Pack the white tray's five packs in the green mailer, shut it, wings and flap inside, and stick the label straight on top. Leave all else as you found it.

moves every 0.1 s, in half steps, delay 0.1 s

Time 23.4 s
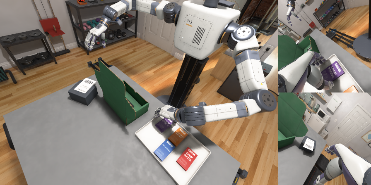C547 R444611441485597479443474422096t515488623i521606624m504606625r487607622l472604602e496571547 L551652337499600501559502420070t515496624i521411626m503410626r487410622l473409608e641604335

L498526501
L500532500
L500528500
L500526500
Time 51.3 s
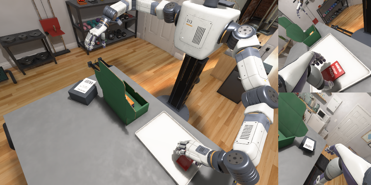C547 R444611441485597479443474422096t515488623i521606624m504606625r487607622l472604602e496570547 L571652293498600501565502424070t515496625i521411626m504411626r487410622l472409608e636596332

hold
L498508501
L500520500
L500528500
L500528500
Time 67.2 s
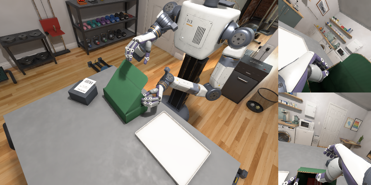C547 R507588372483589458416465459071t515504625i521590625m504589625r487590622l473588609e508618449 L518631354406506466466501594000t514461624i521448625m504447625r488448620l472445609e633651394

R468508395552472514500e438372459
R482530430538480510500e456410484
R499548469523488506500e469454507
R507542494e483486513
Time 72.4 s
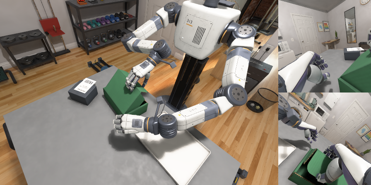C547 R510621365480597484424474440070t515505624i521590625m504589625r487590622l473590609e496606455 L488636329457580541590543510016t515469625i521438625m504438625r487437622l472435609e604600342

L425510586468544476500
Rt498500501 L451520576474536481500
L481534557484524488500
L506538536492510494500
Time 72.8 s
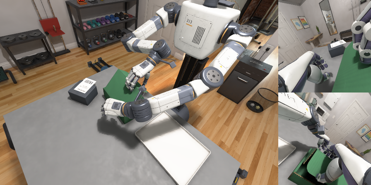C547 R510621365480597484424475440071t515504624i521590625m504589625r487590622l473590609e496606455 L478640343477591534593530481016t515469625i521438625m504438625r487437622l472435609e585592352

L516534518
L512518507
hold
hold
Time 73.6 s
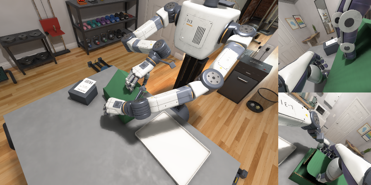C547 R510622365483598487422479441072t514503624i521590625m504589625r487590622l473590609e496606455 L480644347480592532593528478014t514467624i521438625m504438625r487437622l472435609e586594352

R484524486509504489500 Lt502504501
R486526487505502495500t501504500 Lt501504500
R486528487503500495500t502504500i499499500
R484528488505500495500t503505501i499498501 Lt501505500
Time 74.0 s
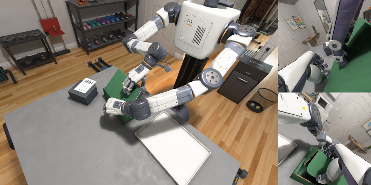C547 R507627362491599493420488441074t513502624i521591625m504591625r487590622l473590609e498607453 L480644346479592532593529477014t515467624i521438625m504438625r487437622l472435609e585594352

R484526488504500493500m500498501 L501504498
R489518491505500495500i500497501
Rt503506501m500497500 Lt501506501
Rt502507501i500499500m500499500r500496500l500498500
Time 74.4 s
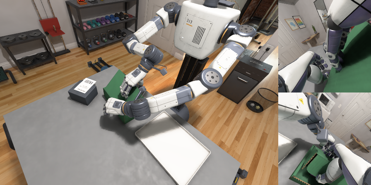C547 R504629361494600495420492441073t514502624i521590626m504590625r487590622l473590609e498607452 L480644346479592532593529477014t515467624i521438625m504438625r487437622l472435609e585594352

Rt501511501i500498500m500498500
Rt501510500 Lt501507502
Rt501508500i500497500r500499500
hold
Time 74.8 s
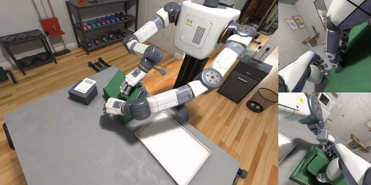C547 R504629361494600495420492441069t514506624i521590626m504590625r487588622l474585610e498607452 L480644346479592532593529477015t515468624i521438625m504438625r487437622l472435609e585594352

Ri500498500
R504510501497500503500 Lt500506501
R510518505493500510500t501505500m500499500
R515526510489498513500t501503500i500499500
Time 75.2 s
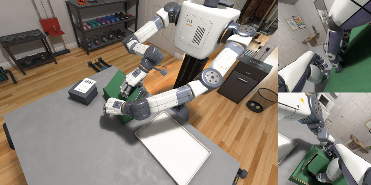C547 R505630361490599492420488441069t514506624i521590625m504590625r487588622l474585610e498609453 L480644346479592532593529477016t515469625i521438625m504438625r487437622l472435609e585594352

R517530510491498511500t501502500
R515532510495500505500t501501500i500499500m500499500r500499500
R513532509502500499500t501501500i500499500r501500500e502510508
R512528507
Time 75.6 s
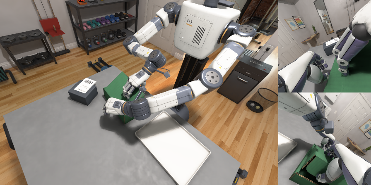C547 R507635363485598488421480441074t514503624i520591625m504592625r487588622l474585610e498612456 L480644346479592532593529477016t515469625i521438625m504438625r487437622l472435609e585594352

R513516509501500498500t500504501i501498501
R515512510501500498500t499508501i501496501
R518512512506500492500t499508501i500494501m500493501r499500500 Lt501504500
R518514512507500490500m500492500
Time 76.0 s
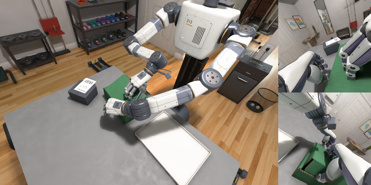C547 R509636364485598488421481441075t514504625i521593625m504595625r488589622l474585610e499613457 L480645346480592533593529477019t515473625i521438625m504438625r487437622l472435609e585594352

Rt500506500 Lt500498500
R505508505t502508500m500494500r500499500 Lt499496500
Rt502509500 Lt499496500
Rt502510500i500495500m500494500
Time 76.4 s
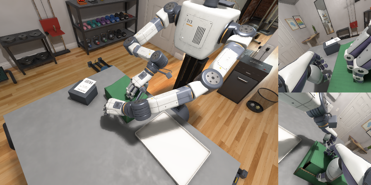C547 R511637366488599490421485441072t514506625i521591626m504594625r487588622l474585610e499613457 L480645346479592533593529477017t515470625i521438625m504438625r487437622l472435609e586595352

Rt502511499i500494500m500493500r500498500
R505508505503498497500t502512499i500493500
R508508506t502513499m500492500
R513508509t501515499i500491500m500490500r500498500l499502499
R513508509503498497500t501510500i500492500l499501499
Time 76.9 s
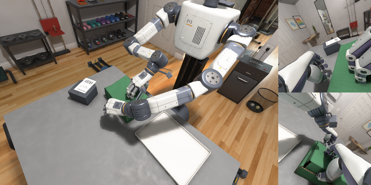C547 R512637366488599491421485440067t515511624i521590625m504594625r487587622l474585610e499614457 L480645346479592533593529477016t515470625i521438625m504438625r487437622l472435609e586595352

R512510507504498493500t500506500i500494500l499500499
R508510506507500490500t500502500i500495500m500492500l499499499
R507512504509500489500m500493500l499499498
R505512505509500489500
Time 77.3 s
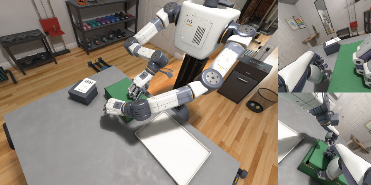C547 R514638368492599493421490440057t515515624i521585625m504588625r487586622l474581611e499614458 L480645346479592533593529477016t515469625i521438625m504438625r487437622l472435609e586595352

R503514503507500490500t500493500i500501500m500498500l499506498
R502514501507500490500t500489500i500505500m500503500r500504500l499509499
R502514501508500491500m500504501
Ri500505500m500504501
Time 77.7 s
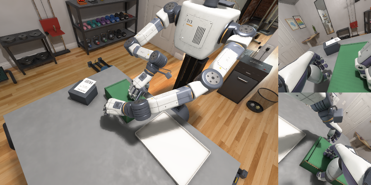C547 R515641368499600499421498439065t515507624i521586625m504588625r487588622l472588609e500615457 L480645346479592533593529477016t515469625i521438625m504438625r487437622l472435609e586595352

Rl500502499
R499500498500500500500i500501500l500502499
hold
Rl500499501
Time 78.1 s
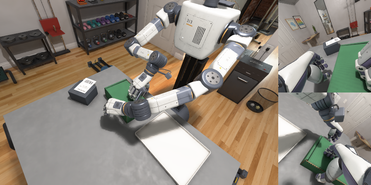C547 R515641368499600500421499439071t515504624i521590625m504590625r487590622l472591608e500615457 L480645346479592533593529477016t515469625i521438625m504438625r487437622l472435609e586595352

R500502500
Rl500499500
Rl500501500
R499498498497500503500
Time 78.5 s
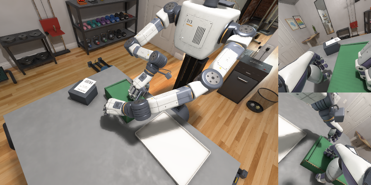C547 R515641368499600499421499439071t515504624i521590625m504590625r487590622l473590609e500615457 L480645346479592533593529477016t515469625i521438625m504438625r487437622l472435609e586595352

R499494496494500508500l500501500
R498490494491500511500m500499500l500501500
R500490494491500511500
R503496497497500505500
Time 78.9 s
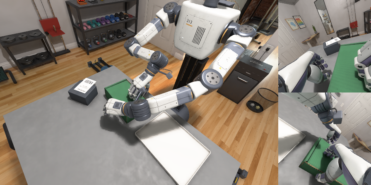C547 R515639367493600494421491439071t515504624i521590625m504590626r487590622l472591608e500615457 L480645346479592533593529477016t515469625i521438625m504438625r487437622l472435609e586595352

R504502499503500497500
R502506501506500492500
R502510501505500490500
R502512501506500492500
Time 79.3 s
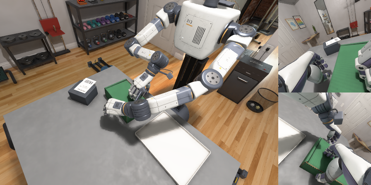C547 R515640367497600497421496439071t515504624i521590625m504590626r487590622l473591609e501615456 L480645346479592533593529477016t515469625i521438625m504438625r487437622l472435609e586595352

R500510500506498492500
R500506500
Rm500499500
hold
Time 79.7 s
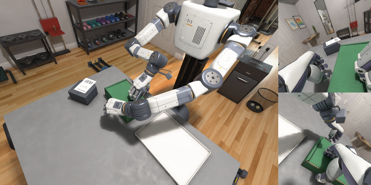C547 R516641367500600499421499439071t515504624i521590625m504590625r487590622l473591609e501615456 L480645346479592533593529477016t515469625i521438625m504438625r487437622l472435609e586595352

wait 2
Le499510504
Rm501499501 Le498518509
Le498522513
Rm501498501 Le498520513
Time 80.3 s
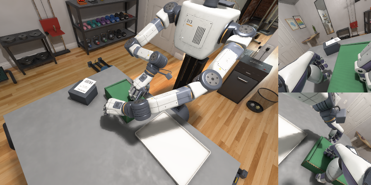C547 R516641367500600499421499439071t515504624i521590625m504590625r487590622l473591609e501615456 L480645346479592533593529477016t515469625i521438625m504438625r487437622l472435609e585597354

Le496518514
Le496516514
Rt500503500i500497500m501497501r500498500l500498501 L499500498e496516514
R503480503t500512500i500487500m500488500r500488500l500488501 L495474495e491500507
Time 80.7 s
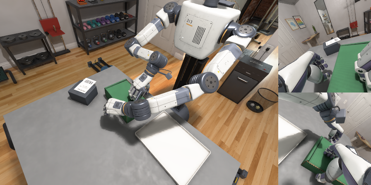C547 R516641367499600499421499439071t515504624i521590625m504590625r487590622l473591609e501615456 L480645346479592533593529477016t515469625i521438625m504438625r487437622l472435609e585601356

R509444508t500512500 L489440491
R501426525495498504500t500512500i500488500m500488499r500488500l500490500 L502424491498496501500
R492436546488492510500t500510500i500490500m500489500r500489500l500491499 L529438500498492499500
R484452559485490513500t500509500i500495500m500495500r500495500l500497500e459488562 L550454508498490499500
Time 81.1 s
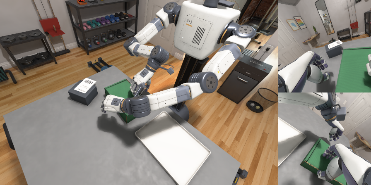C547 R516631371498600497422497438044t515517624i521576625m504576625r487577622l473578610e498612458 L480634345479592532593529479016t515469625i521438625m504438625r487437622l472435609e589600352

R473462572480486516500t500502500i500495500m500495500r500495500l500497500e454492592 L569462507498486499500
R458474591471482521500t500503500l500498500e450496639 L590474501495482497500
R450484602467480524500t500505499i500496500m500497500e456496675 L606482499495480497500
R450490585473482520500t500501500i500499500m499500500 L593484496496482499500
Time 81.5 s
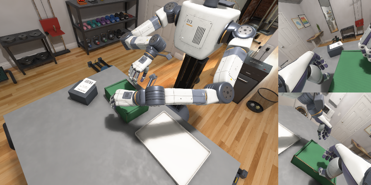C547 R509624386487597480431476432032t515523624i521569625m504570625r487570622l473573609e489611483 L495628345477594526596527488016t515469625i521438625m504438625r487437622l472435609e611606342

R453496561478486517500t500509498i500495499m500497499 L574488491498486499500e579516484
R453500545481488514500t500499500i500501500m500500501 L558490485498488499500e545544512
R450504543483488513500m501500500 L557492482498488499500e522576541
R430508547479486514500m500501500 L572488475495484497500e514596565
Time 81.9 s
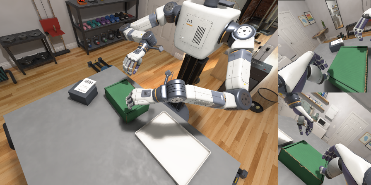C547 R499622398478590463442457431025t515528623i521567625m504569625r487570622l473572609e487606509 L510625342474594521596527498016t515469625i521438625m504438625r487437622l472435609e622615343

R402514551472484518500 L598482464493476496500e519596574
R376522548469482521500 L619480451493470496500e528582569
R365530539471482521500 L628480447493468496500e533562557
R368534527474482520500 L622482446493472496500e532544545
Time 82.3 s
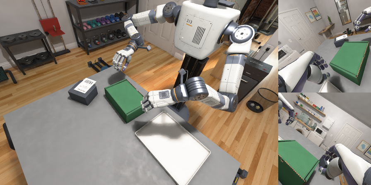C547 R479625406472578445456438435030t515525624i521569625m504569625r487570622l473572609e492597533 L530621335472595512596526513016t515469625i521438625m504438625r487437622l472435609e628631356

R383532521478484517500 L607484453493476496500e517534539
R399528517479486514500 L595486460493478496500e509526531
R406530514481488514500 L590486460495478495500e521514517
R413540515487492512500 L587486456495478495500e539502499
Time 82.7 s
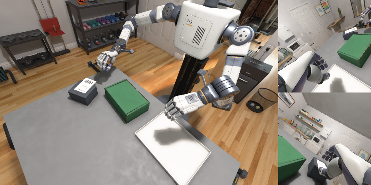C547 R456630410471565430471424441030t515525624i521569625m504569625r487570622l473572609e502612535 L551617325473596502592526529016t515469625i521438625m504438625r487437622l472435609e633637363

R421548514488494510500e580636425 L590486449495478495500e548496493
R447554505490496507500e558596425 L594484438493476496500
R473560493493498504500 L598480422493474496500
R491542490 L594480408493472496500
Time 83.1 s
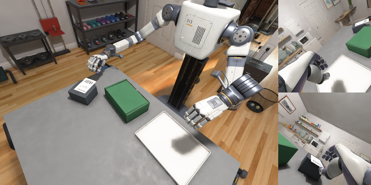C547 R443639412471559424478419446030t515525624i521569625m504569625r487570622l473572609e513631524 L568615315475597495588525541016t515469625i521438625m504438625r487437622l472435609e640636361

R496518495 L586480402493474496500
L557488430493482498500
L522494469
L503500495
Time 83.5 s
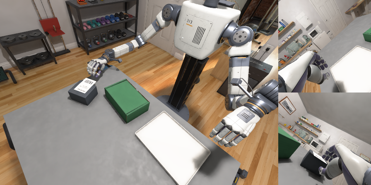C547 R442644411470557424479418447030t515525624i521569625m504569625r487570622l473572609e516635519 L585611297478597486580526554016t515469625i521438625m504438625r487437622l472435609e648632357

hold
hold
hold
hold
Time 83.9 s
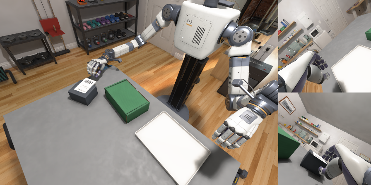C547 R442644411470557424478418447030t515525624i521569625m504569625r487570622l473572609e516635519 L585611297479597485580526554016t515469625i521438625m504438625r487437622l472435609e648632357

hold
R502500499
hold
hold
hold
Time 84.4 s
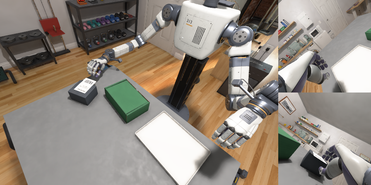C547 R442644411470557424479418447030t515525624i521569625m504569625r487570622l473572609e516635519 L585611297479597485580526554016t515469625i521438625m504438625r487437622l472435609e648632357

Lt503498500i500496501m500499500
Lt525490498i501481502m500488504r500495501l500499501
Lt545470486i503448494m500457504r498474503l497490501
Lt547454470i505435481m500430492r496445496l492473497
Lt525444457i504445475m501427475r496434483l488456486
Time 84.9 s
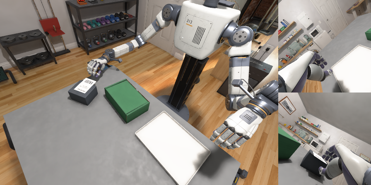C547 R442644411470557424479418447030t515525624i521569625m504569625r487570622l473572609e516635519 L585611297479597485580526554031t550453619i523404625m503411631r486422625l471430610e648632357

Lt497452460r497446474l490457480
Lt489472477i501488490m501479483r499471479
Lt490488490i501492492m500492492l500489491
Lt495496497r500495495l501493493
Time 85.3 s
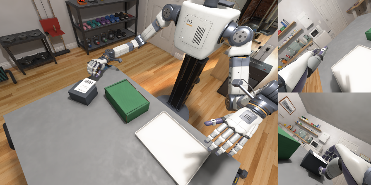C547 R442644411470557424478418447030t515525624i521569625m504569625r487570622l473572609e516635519 L585611297479597485580526554028t560399576i526361602m504350605r483358601l459383591e648632357

R496500493t500502500i500499500r500497500l500496500 Lt497498500
R492500479t501513497i500493498m500497499 Lm500499499
R491500467t500503500i500498500m500499500r500497500 Lt499500501
R490500463t501515496i500492498m500496499 Lt499500500
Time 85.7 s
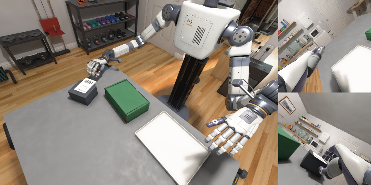C547 R441644409470557424478418447025t515528624i521567625m504569625r487568622l473569609e515635518 L585611297479597485580526554030t556397575i527357597m504347602r482355597l460377586e648632357

R488500464t500497501i500502501m500501501
R490500465t501510498i500494499m500497500
R491500469t499495502i500502501m500501501
R491500476t499493502i500502501m500499501
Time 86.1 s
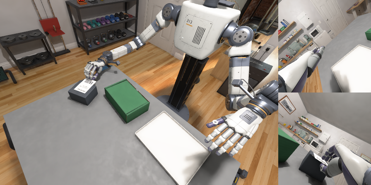C547 R439644401470557424479418447013t516537622i521562624m504566625r487566622l473568609e511634510 L585611297479597485580526554030t555396575i527357597m504347602r482355597l460377585e648632357

R493498481
R497500490m500499500
R499500496
hold
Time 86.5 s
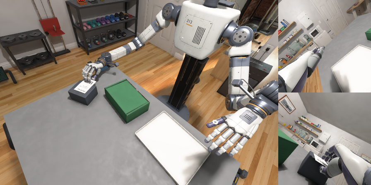C547 R437644398470557424478418447023t515528624i521565626m504566625r487566622l473568609e510634507 L585611297479597485580526554030t555396575i527357597m504347602r482355597l460377585e648632357

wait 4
R501502502
hold
hold
hold
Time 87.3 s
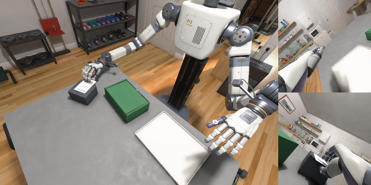C547 R437644398470557424478418447023t515528624i521565626m504566625r487566622l473568609e510634507 L585611297479597485580526554030t555396575i527357597m504347602r482355597l460377585e648632357

Rt500505500i500495500m500495500r500495500l500495500
hold
Rt500505500i500494500m500495500r500495500l500495500
Rt500505500i500494500m500495500r500495500l500495500
Rt500504500i500494500m500495500r500495500l500495500
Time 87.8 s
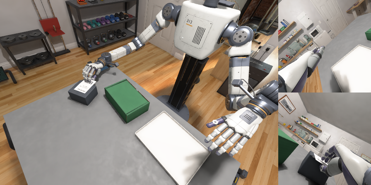C547 R437644398470557424478418447011t515534624i521559626m504560625r487560622l473562609e510634507 L585611297479597485580526554030t555396575i527357597m504347602r482355597l460377585e648632357

Rt500504500i500494500m500495500r500495500l500495500
Rt500505500i500494500m500495500r500494500l500495500
Rt500505500i500498500m500495500r500494500l500495500
Rt500502499i500497498m500499499r500493500l500493500
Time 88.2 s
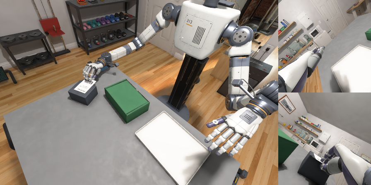C547 R437644398470557424479418447003t515537625i521554627m504555626r487553622l473556609e510634507 L585611297479597485580526554030t555396575i527357597m504347602r482355597l460377585e648632357

Rt501506497i500495497m500499498
Rt501510496i500492497m500497498r500497499
Rt501512496r501497498
R500496500i499494498r501496498
